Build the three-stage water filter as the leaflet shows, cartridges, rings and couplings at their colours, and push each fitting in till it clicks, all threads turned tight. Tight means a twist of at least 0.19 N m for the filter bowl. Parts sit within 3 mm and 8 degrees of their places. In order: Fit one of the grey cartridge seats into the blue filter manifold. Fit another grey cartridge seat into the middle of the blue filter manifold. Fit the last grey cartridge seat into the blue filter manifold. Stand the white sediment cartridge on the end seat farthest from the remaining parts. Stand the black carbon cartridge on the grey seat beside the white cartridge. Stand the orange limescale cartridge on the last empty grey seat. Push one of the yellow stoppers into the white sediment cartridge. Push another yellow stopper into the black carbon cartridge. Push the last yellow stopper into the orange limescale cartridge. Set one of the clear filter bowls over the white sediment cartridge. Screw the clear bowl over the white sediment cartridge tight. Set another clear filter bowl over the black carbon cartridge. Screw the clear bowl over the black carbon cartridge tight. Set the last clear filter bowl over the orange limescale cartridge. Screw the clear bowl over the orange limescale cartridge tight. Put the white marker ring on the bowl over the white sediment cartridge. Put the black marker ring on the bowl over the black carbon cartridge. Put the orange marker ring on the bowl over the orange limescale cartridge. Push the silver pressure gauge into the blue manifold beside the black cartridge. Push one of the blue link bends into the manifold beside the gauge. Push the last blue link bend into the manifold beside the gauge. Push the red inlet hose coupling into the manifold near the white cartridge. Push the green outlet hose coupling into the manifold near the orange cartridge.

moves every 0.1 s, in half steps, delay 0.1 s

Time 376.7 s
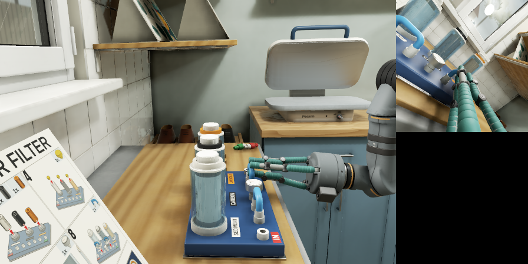C514 R532567436401489507511401497019e613517432

R500520500
R500516500
R500512500
R500508500
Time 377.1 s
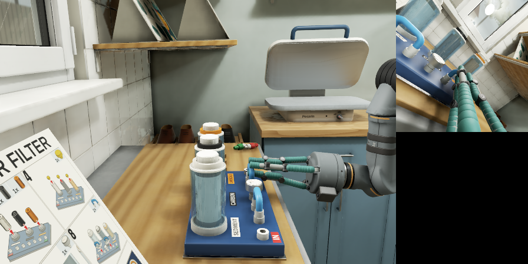C514 R532567436401489507510401497020e613516432

R500504500
hold
R503502501
R503500501
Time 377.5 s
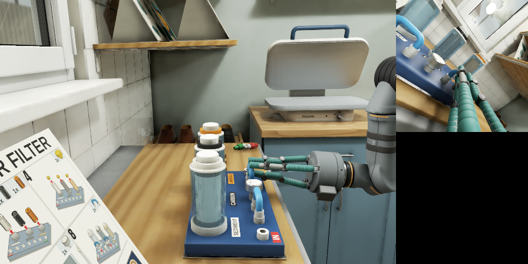C514 R532567436401491507509400497020e613515432

R500500500500500500500
hold
hold
hold
hold
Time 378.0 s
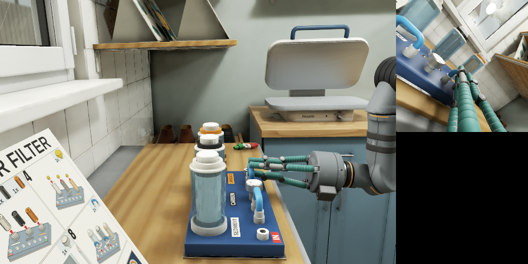C514 R532567436401490507509400497020e613515432

hold
R500502500501500497500
R500504500501500497518
hold
R502506499
hold
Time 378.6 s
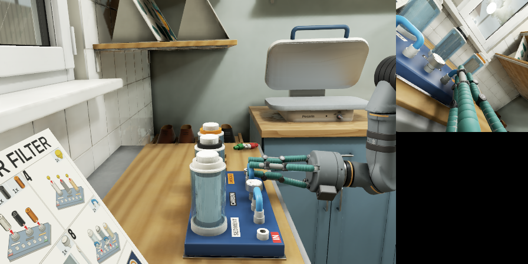C514 R532567436401491507508400497027e613515432

hold
hold
hold
R500500500
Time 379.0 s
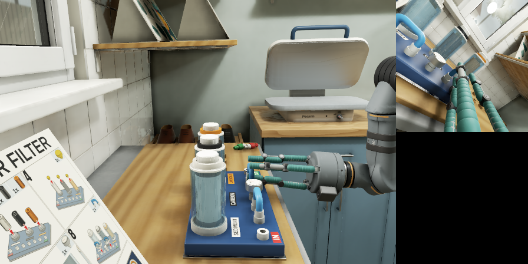C514 R532567436401492507508400497038e613515432

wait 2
R525488503504498500500
R545478512511492498503
R539478537524480493500
R521484565537466487500
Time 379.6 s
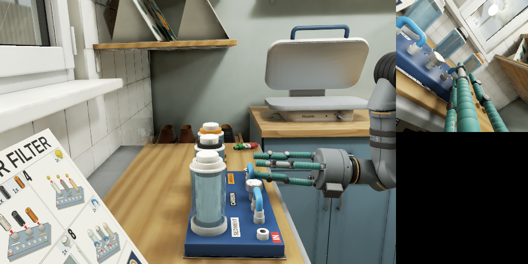C514 R538565437400494502506401491041e612509440

R509488584547458485500
R510490593553452484500
R513490593557448482500
R515490597557448482500
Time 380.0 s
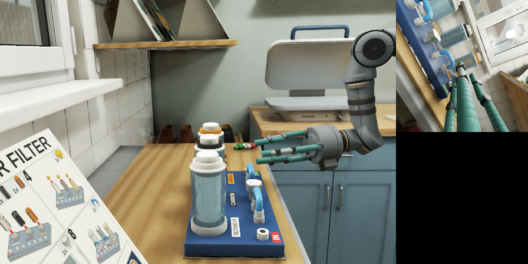C514 R541562455404511473502409458041e611492479

R516492598557448482500e524402624
R515494601557448479500e521406592
R516498603559450478500
R514504604559450478500
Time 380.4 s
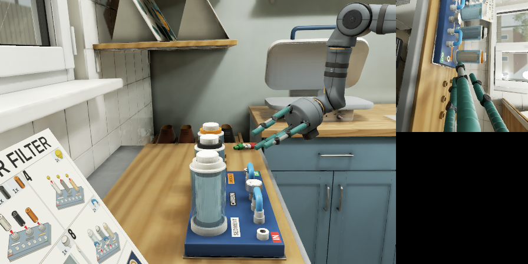C514 R544560475423540450513433427041e614473501

R513508602557450479500
R513512605558452481500
R514516604558452481500
R515518601558452481500
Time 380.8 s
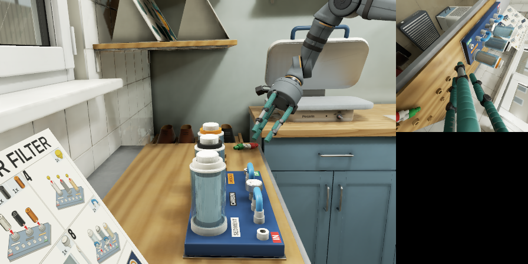C514 R547562497451571451535464413041e610463509

R513518602558452481500
R513520602557452479500
R512518603557452479500
R512518603558452481500
